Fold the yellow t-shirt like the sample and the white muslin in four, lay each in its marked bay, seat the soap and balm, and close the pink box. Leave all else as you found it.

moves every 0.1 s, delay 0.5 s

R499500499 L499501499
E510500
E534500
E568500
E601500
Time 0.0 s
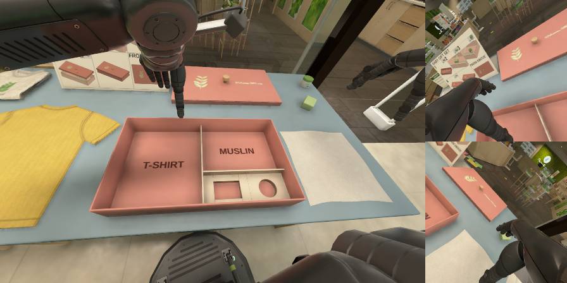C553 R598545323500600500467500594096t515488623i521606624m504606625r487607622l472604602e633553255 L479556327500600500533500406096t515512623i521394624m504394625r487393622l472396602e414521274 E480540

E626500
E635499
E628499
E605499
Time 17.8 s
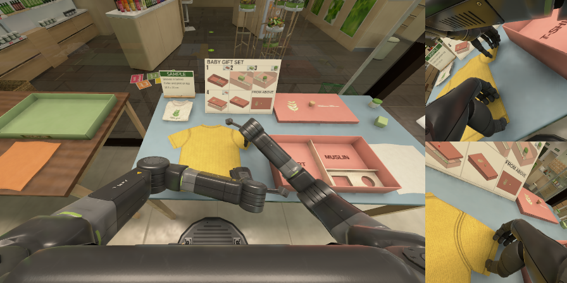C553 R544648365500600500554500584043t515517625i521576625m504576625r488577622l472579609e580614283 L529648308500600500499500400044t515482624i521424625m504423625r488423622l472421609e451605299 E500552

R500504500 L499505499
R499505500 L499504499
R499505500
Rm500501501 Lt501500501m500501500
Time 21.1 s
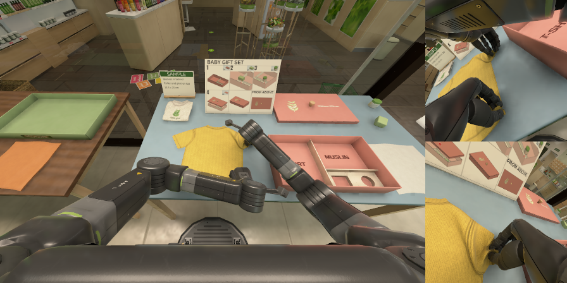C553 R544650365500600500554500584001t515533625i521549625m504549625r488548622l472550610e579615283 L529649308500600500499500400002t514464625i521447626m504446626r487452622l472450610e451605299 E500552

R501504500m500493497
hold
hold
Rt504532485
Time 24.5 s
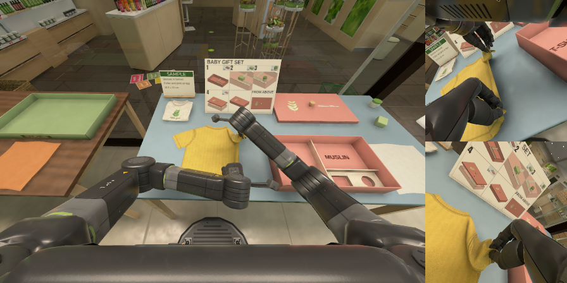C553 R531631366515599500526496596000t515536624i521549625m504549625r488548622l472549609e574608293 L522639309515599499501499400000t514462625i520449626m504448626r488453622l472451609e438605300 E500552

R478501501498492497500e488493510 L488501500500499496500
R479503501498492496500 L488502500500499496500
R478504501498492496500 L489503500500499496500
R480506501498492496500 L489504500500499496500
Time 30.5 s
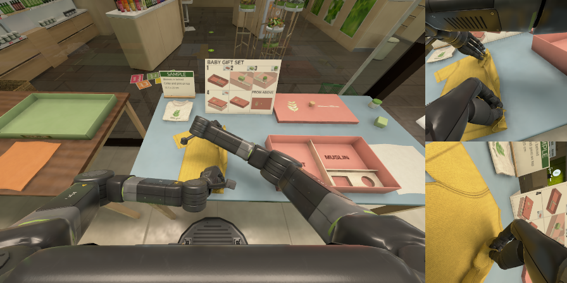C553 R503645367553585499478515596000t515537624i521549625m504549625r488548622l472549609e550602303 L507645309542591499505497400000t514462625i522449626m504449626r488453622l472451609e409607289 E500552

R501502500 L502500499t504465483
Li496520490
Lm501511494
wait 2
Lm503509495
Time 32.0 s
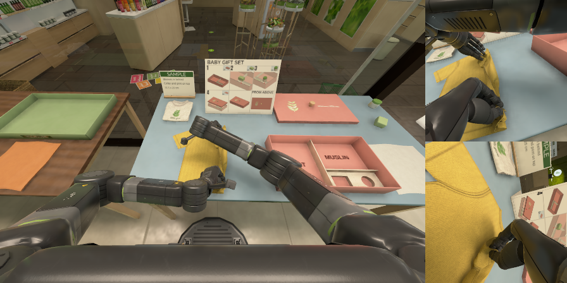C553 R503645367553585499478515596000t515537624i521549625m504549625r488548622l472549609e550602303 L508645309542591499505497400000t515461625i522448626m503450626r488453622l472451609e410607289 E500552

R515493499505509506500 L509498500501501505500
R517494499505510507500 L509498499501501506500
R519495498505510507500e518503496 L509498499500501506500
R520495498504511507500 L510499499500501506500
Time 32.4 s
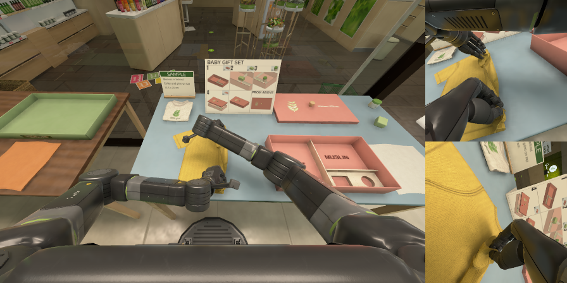C553 R506643367549587499483510598000t515537624i521549625m504549625r488548622l472549609e553602302 L509644309539592499504497400000t515461625i522448626m503450626r488453622l472451609e412607290 E500552

R521495499504511508500 L511500500500501507500
R521497499504512508500 L512500499501501507500
R522500498504512508500 L512500499501501507500e523497509
R523501498504512508500 L512501498501501507500e523497508
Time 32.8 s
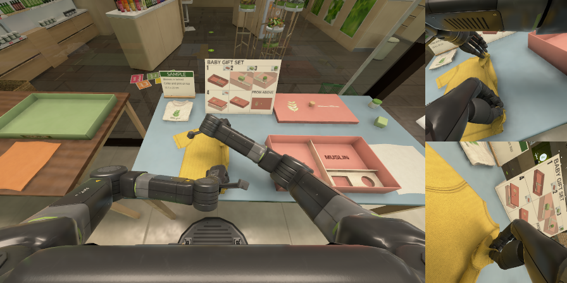C553 R512640367541591500495503600000t515537624i521549625m504549625r488548622l472549609e559605300 L512643309532595500503499400000t515461625i522448626m503450626r488453622l472451609e419607293 E500552

R523502498504512508500 L512502499500501507500e522497507
R523504499503512508500 L512503499500501506500
R522506498502512508500 L512504499500501506500
R522508499502512508500 L512505499500501506500
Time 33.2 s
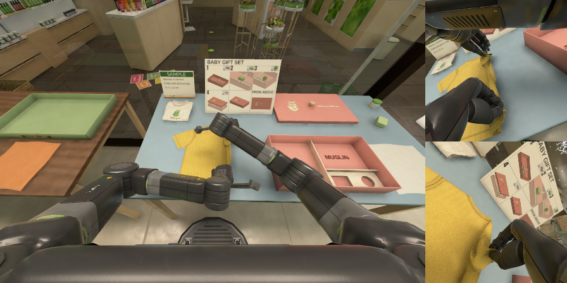C553 R520638366531595499510497599000t515537624i521549625m504549625r488548622l472549609e566606298 L516643308523597500502499400000t515461625i522448626m503450626r488453622l472451609e427607296 E500552

R522509499502511507500 L512505499500501506500
R521510499502511507500 L511506499500501505500
R519511499501510507500 L510507498500501505500
R518512498501510506500 L509507499500501505500
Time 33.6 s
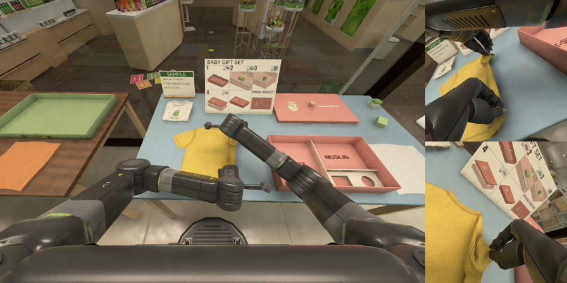C553 R529640366518598500529495596000t514537624i521549625m504549625r488548622l472549609e573610292 L521643308513599500501500400000t515461625i522448626m503450626r488453622l472451609e437606299 E500552

R517511499501509505500 L510507499501500504500
R515511499501508505500 L509506499501500503500
R513509499500506504500 L507506499500501503500
R508507499500504502500 L504504499e506503496
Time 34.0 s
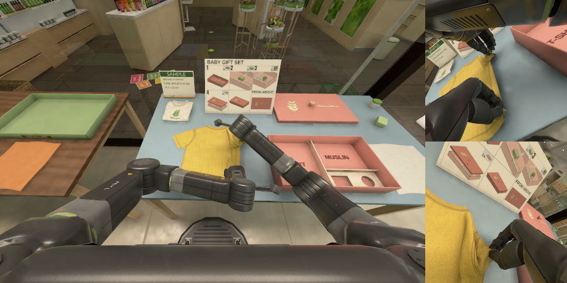C553 R537643365508600500543497590000t514537624i521549625m504549625r488548622l472549609e577612287 L525645308506600500500500400000t515461625i522448626m503450626r488453622l472451609e445606299 E500552

hold
hold
hold
hold
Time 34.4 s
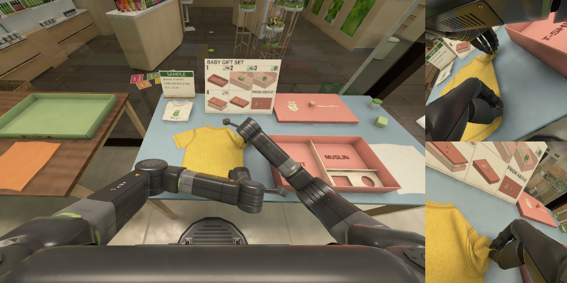C553 R543647365502600501552499585000t514537624i521549625m504549625r488548622l472549609e579614284 L528647308501600500499500400000t515461625i522448626m503450626r488453622l472451609e449606298 E500552

R499500500
R498500500 L499501500
hold
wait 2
R497498500500498500500 L498500499500499499500
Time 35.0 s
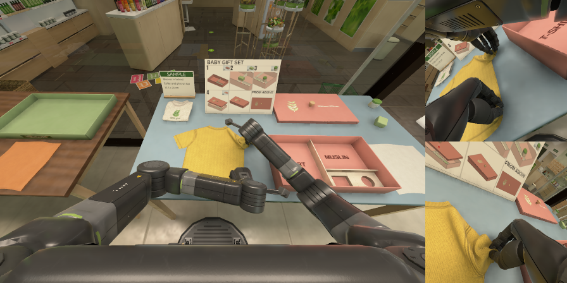C553 R544648365501600500554499584000t514537624i521549625m504549625r488548622l472549609e580614283 L529648308500600500498500400000t515461625i522448626m503450626r488453622l472451609e451607297 E500552

R494496500500497499500 L497499499
R492495501500495497500 L496498499500499498500
R491495501499495496500 L495498499500500498500
R490494501499494496500e499495508 L495497499500500497500
R489494500499494496500e499495508 L495497499500499497500
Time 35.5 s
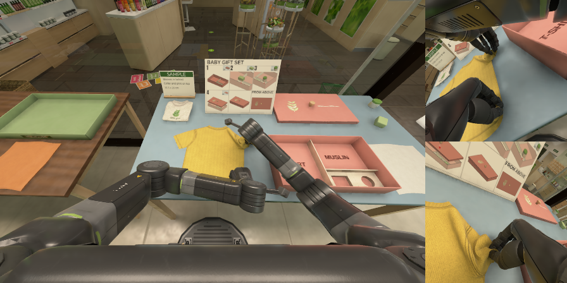C553 R544648365501600500554499584000t514537624i521549625m504549625r488548622l472549609e579614283 L529648308500600500498500400000t515461625i522448626m503450626r488453622l472451609e450607297 E500552

R488494501500493496500 L494497500500499496500
R486495501499492495500 L493498499500499496500
R485496501499491495500 L492498499500499495500
R484497501499491494500 L492499499500499495500
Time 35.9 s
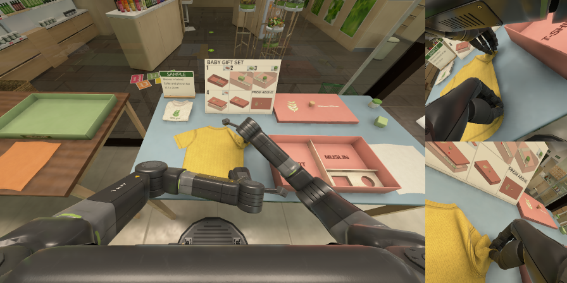C553 R541645365504600500549498587000t514537624i521549625m504549625r488548622l472549609e578613286 L527647308503600500499500400000t515461625i522448626m503450626r488453622l472451609e448608297 E500552

R483498501499490494500 L491499500500499494500
R481497501498490493500 L490499500500499494500
R480498501498489493500 L489499500499499493500
R479498501497488492500 L488499500499499492500
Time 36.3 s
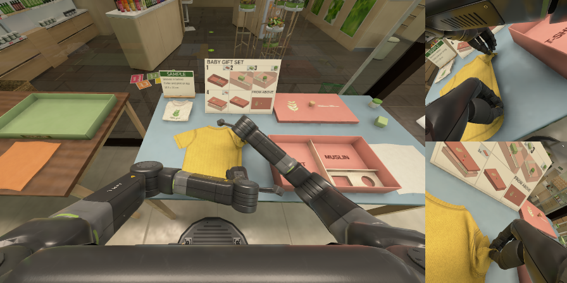C553 R537643366509600500541496591000t514537624i521549625m504549625r488548622l472549609e577612288 L525645308507600500500500400000t515461625i522448626m503450626r488453622l472451609e445608297 E500552

R480499501497488492500 L488500500499499491500
R479500501497488492500 L489500500500499491500e476499496
R480500501497489492500 L489501500500498492500
R480500502497490493500 L489501500500499493500
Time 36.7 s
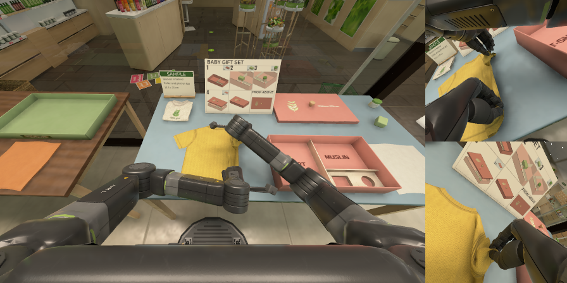C553 R530641366519598499526496596000t514537624i521549625m504549625r488548622l472549609e573610292 L522644308516599500502500400000t515461625i522448626m503450626r488453622l472451609e437609296 E500552

R481502502497491493500 L489502500499499493500
R482503501497491493500 L490501501500499492500
R483503501497492493500 L491502500500499493500
R484504501497493494500 L491502500500500493500
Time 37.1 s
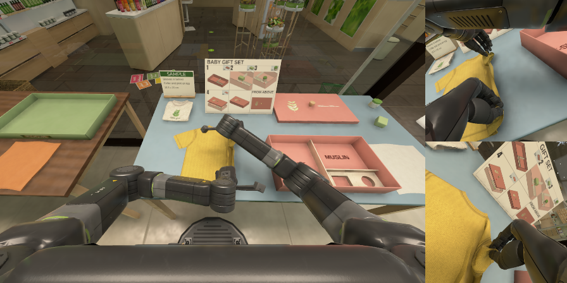C553 R522641367530595499510498600000t514537624i521549625m504549625r488548622l472549609e568607296 L518644308527596500503499400000t515461625i522448626m503450626r488453622l472451609e427609294 E500552

R485505501497493494500 L492502500499500494500
R487505501497494494500 L492502500499499494500
R487505501497494495500 L494503500499499494500
R488505501497495495500e488493506 L493503500500500495500
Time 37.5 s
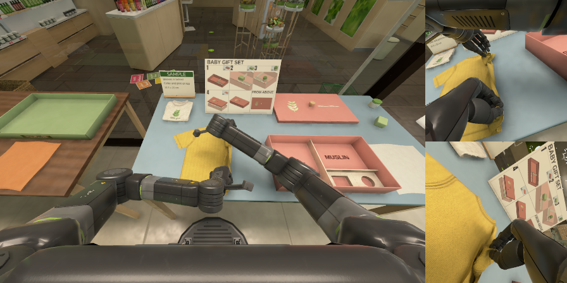C553 R516641367538592500499501600000t514537624i521549625m504549625r488548622l472549609e563606299 L515644308536593500505498400000t515460625i522448626m503450626r488453622l472451609e421610291 E500552

R489505501498496496500 L494503501500500496500
R491505501498497496500 L495502500500500496500
L497502500
R498501500
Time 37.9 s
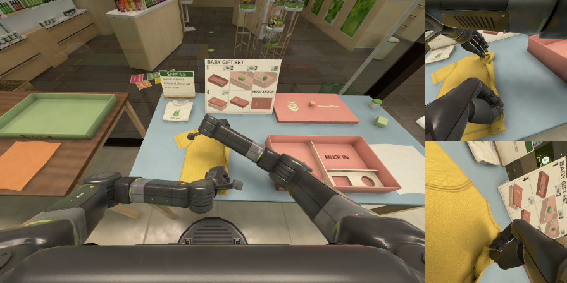C553 R511642368546589499489506599000t514537624i521549625m504549625r488548622l472549609e557604301 L512644308543590500505497400000t515460625i522448626m503450626r488453622l472451609e414610288 E500552

hold
hold
hold
R501501500500499500500
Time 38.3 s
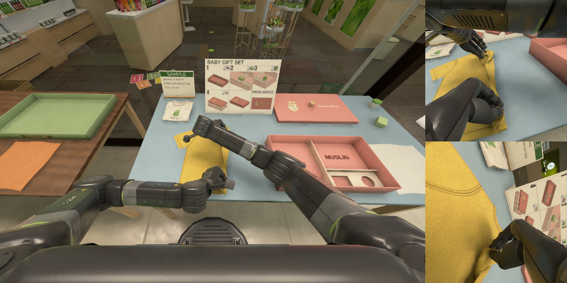C553 R506644368552585499484511598000t514537624i521549625m504549625r488548622l472549609e552602303 L510645309550587499505497400000t515460625i522448626m503450626r488453622l472451609e408609285 E500552

hold
hold
hold
R505499499502503502500 L503501499500500502500
R510498499503505504500 L505501499500500504500
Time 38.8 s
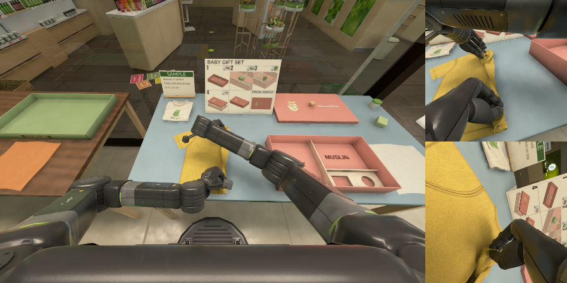C553 R506644368552585499484511598000t514537624i521549625m504549625r488548622l472549609e552602303 L509645309550587499505497400000t515460625i522448626m503450626r488453622l472451609e408609285 E500552

R514497499504507505500 L508500499501501505500e515499510
R515497498504507505500 L508500499501501506500
R516497498504508506500 L509500500501501507500
R517497498504509507500 L510501499500501508500
R519498498504510508500 L511500499500501508500
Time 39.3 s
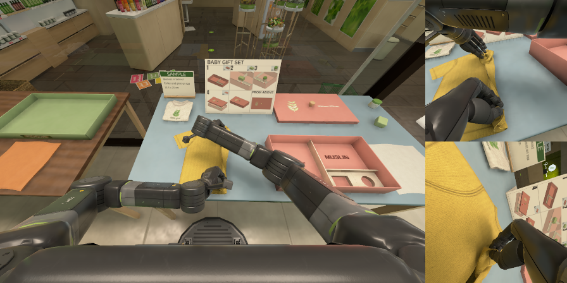C553 R507644368552586499484510598000t514537624i521549625m504549625r488548622l472549609e553602303 L510645309549587500505497400000t515460625i522448626m503450626r488453622l472451609e409609285 E500552

R520498498505510508500 L511500499500501508500
R522499498505511508500 L512500499501501508500
R523500498504512508500 L512500499501501509500
R523500498504512509500 L513500499500501509500
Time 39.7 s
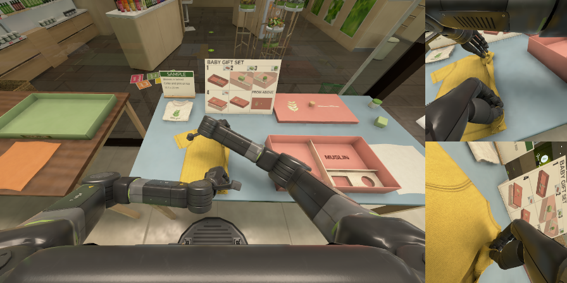C553 R513642368544590499495503600000t514537624i521549625m504549625r488548622l472549609e560605300 L513645308541591500504498400000t515460625i522448626m503450626r488453622l472451609e417609290 E500552

R523501498504512509500e518504491 L512501500500501509500
R523502498504512509500 L512502499500501508500
R523504498503513509500 L512503499501501508500e525496508
R523506498502512509500 L512504499501501508500
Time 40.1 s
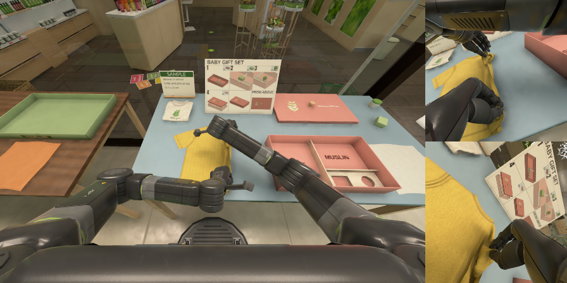C553 R519642367535594500507498600000t514537624i521549625m504549625r488548622l472549609e565607297 L516645308532595500503499400000t515460625i522448626m503450626r488453622l472451609e424610292 E500552

R522508498502512508500 L512504499500501508500
R521509499502511507500 L511504499500501507500
R520510499501510507500 L510504499500501507500
R519509499501509507500 L508505499500501506500
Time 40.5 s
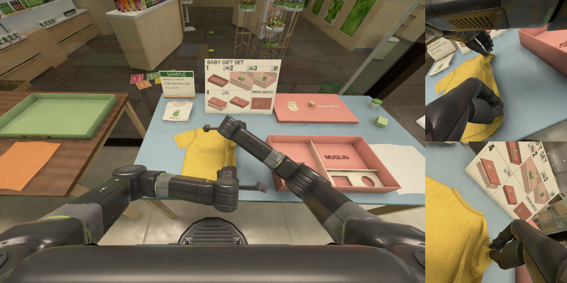C553 R528642366523597500524494597000t514537624i521549625m504549625r488548622l472549609e572609293 L521645308520598500502499400000t515461625i522448626m503450626r488453622l472451609e434609295 E500552

R517509499501509506500 L508506499500501505500
R515509498500508505500 L507506499500501505500
R512508499500507505500 L507505499500501504500
R508505500
